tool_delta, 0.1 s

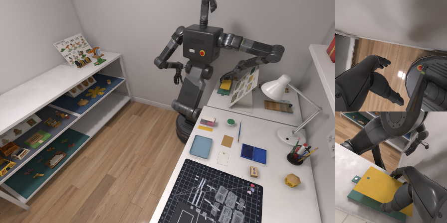R 511 887 1346, -6 99 -15, -90 1 44, 81, tips 16 0 124, 24 96 125, 7 95 125, -10 40 65, -21 39 59. L 80 1054 1665, 16 85 -51, 39 -53 -76, 96, tips 15 12 123, 21 -106 124, 4 -106 125, -13 -107 122, -28 -104 102. Base. Camera 1710, -4 67 74, 100 6 0

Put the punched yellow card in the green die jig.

R496504519500500499497t500502500i500499500m500500500r500500501l500500500 L500500500 B500500500
